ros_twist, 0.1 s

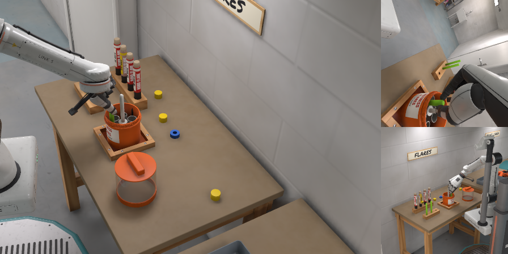R 445 174 166, 44 19 -88, -42 91 -1, 6, tips 21 45 177, 23 82 179, 9 64 90, -14 60 80, -31 59 72. Camera 409 -1142 1192, 18 74 -65, 98 -20 5

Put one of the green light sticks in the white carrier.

twist: {linear: {x: 0.000, y: 0.000, z: 0.000}, angular: {x: 0.00, y: 0.00, z: 0.00}}
gripper: {position: 0.015}
thumb: {thumb_x: -0.001, thumb_y: -0.041, thumb_z: 0.000}
index: {index_x: -0.010, index_y: 0.054, index_z: -0.001}
middle: {middle_x: 0.000, middle_y: -0.010, middle_z: 0.035}
ring: {ring_x: 0.001, ring_y: -0.005, ring_z: 0.015}
little: {little_x: -0.003, little_y: -0.005, little_z: 0.010}
